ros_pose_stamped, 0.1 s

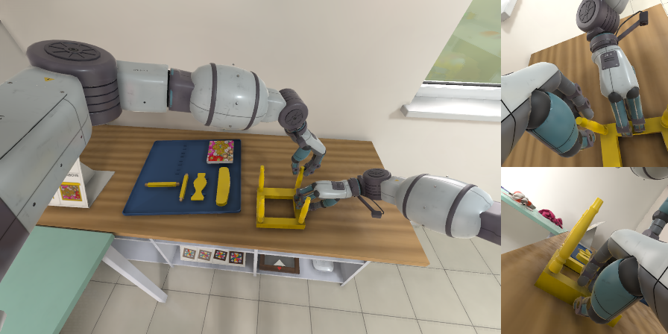R 632 -141 36, -2 57 -82, -4 82 57, 18, tips 21 38 153, 30 77 154, 6 77 155. L 699 -115 154, -7 17 -98, -39 90 19, 17, tips 21 -39 153, 33 -76 154, 9 -77 154. Base. Head 6 46. Camera 184 9 685, 69 7 -72, 10 -99 0
right_pose: {position: {x: 0.6318, y: -0.1408, z: 0.0356}, orientation: {x: 0.025, y: -0.954, z: -0.300, w: 0.003}}
right_gripper: {position: 0.0183}
right_thumb: {thumb_x: 0.0214, thumb_y: 0.0385, thumb_z: 0.1530}
right_index: {index_x: 0.0300, index_y: 0.0772, index_z: 0.1543}
right_middle: {middle_x: 0.0062, middle_y: 0.0772, middle_z: 0.1550}
left_pose: {position: {x: 0.6992, y: -0.1149, z: 0.1535}, orientation: {x: 0.203, y: -0.975, z: -0.094, w: 0.019}}
left_gripper: {position: 0.0168}
left_thumb: {thumb_x: 0.0213, thumb_y: -0.0394, thumb_z: 0.1525}
left_index: {index_x: 0.0334, index_y: -0.0763, index_z: 0.1544}
left_middle: {middle_x: 0.0094, middle_y: -0.0768, middle_z: 0.1540}
base: {forward: 0.0000, left: 0.0000, turn_left: 0.000}
head: {pan: 0.105, tilt: 0.803}

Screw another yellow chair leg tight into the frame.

right_pose: {position: {x: 0.6311, y: -0.1415, z: 0.0280}, orientation: {x: 0.023, y: -0.956, z: -0.293, w: 0.007}}
right_gripper: {position: 0.0144}
right_thumb: {thumb_x: 0.0211, thumb_y: 0.0386, thumb_z: 0.1534}
right_index: {index_x: 0.0300, index_y: 0.0773, index_z: 0.1543}
right_middle: {middle_x: 0.0065, middle_y: 0.0694, middle_z: 0.1530}
left_pose: {position: {x: 0.7006, y: -0.1163, z: 0.1535}, orientation: {x: 0.353, y: -0.931, z: -0.085, w: 0.029}}
left_gripper: {position: 0.0170}
left_thumb: {thumb_x: 0.0212, thumb_y: -0.0392, thumb_z: 0.1525}
left_index: {index_x: 0.0333, index_y: -0.0761, index_z: 0.1544}
left_middle: {middle_x: 0.0094, middle_y: -0.0765, middle_z: 0.1540}
